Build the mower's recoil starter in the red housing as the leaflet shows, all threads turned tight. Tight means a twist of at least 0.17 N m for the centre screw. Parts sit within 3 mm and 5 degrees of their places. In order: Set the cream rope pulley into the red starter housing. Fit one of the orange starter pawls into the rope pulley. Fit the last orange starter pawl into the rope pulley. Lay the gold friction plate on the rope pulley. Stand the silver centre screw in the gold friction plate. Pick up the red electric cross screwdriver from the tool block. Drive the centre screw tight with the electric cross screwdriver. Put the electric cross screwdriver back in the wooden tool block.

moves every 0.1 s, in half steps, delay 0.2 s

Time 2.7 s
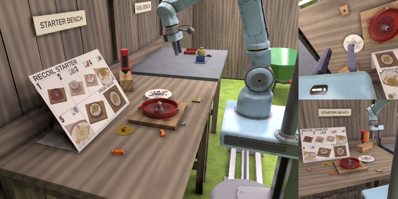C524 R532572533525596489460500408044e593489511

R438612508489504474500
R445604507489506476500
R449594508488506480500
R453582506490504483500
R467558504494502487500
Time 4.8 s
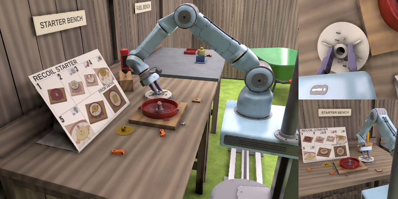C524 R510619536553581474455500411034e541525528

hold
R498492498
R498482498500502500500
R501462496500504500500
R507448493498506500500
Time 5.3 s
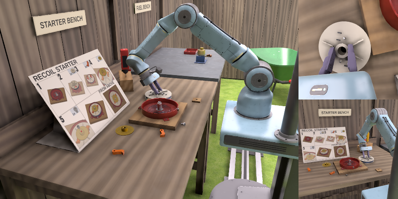C524 R510618537553581474455501411032e542525528

R522440483498510500500
R544442473500516500500
R570448456500524500500
R592458445500530500500
R600464440500532500500
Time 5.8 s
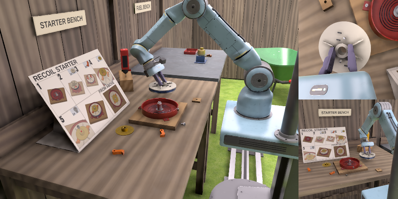C524 R515606533550581469448500415032e550515526

R598466440500534500500
R580468442500532500500
R556468441498532498500
R512468439498532498500
R467468441500532500500
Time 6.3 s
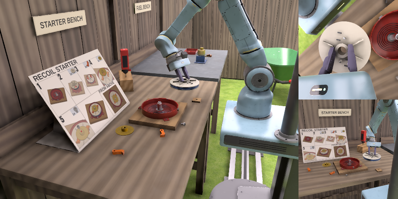C524 R540595516537581455423500436032e573497517

R427468440500532500500
R403468441498532500500
R390472442498534500500
R392478442500534500500
R408500450500534502500
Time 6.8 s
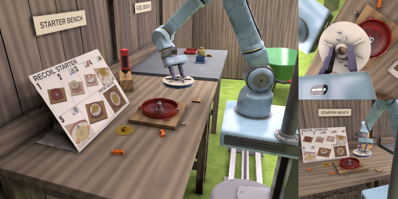C524 R525587500523581446408501462032e577495511

R432532465500534502500
R460558481500532502500
R481574494500526500500
R492564499500518500500
R496544501500512500500
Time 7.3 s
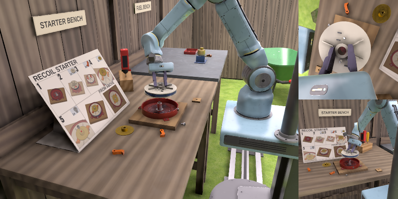C524 R507594490505581442400500491032e567499508

R500520500
hold
hold
hold
R500502500
R500504500
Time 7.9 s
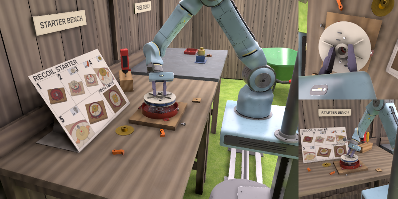C524 R506602490501581442400500498032e562502508

R500506500502500498500
R500508500
R500510500500500500500
R500510502
R500510502
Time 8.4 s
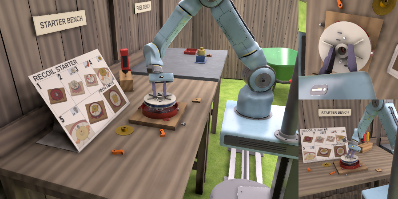C524 R506604490502582442400501498032e561503508

R500510500
R500510500
R500510500
R500510500
R500510500
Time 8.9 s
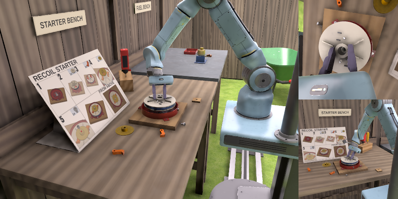C524 R506606490501581442400501498032e559504508

R500510500
R500510500
R500500500
hold
hold
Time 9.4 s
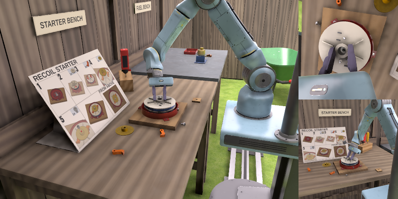C524 R506608490501581442400501499032e558505508

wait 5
R498498502
R498502502498500498500
R500506500
R500510500500500500500
R502510500
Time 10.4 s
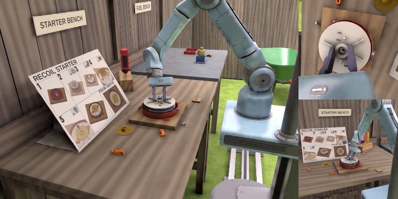C524 R506608491502581442400501498032e558505508

R502510500
R500508500
R500508500
R500508500
R500508500
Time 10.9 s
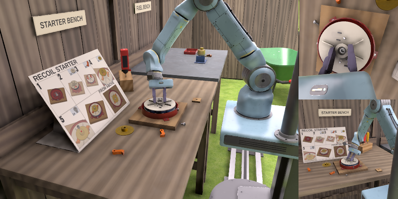C524 R506610491502581442400501498032e556506509

R500508502
R500506502
R500502500
hold
hold
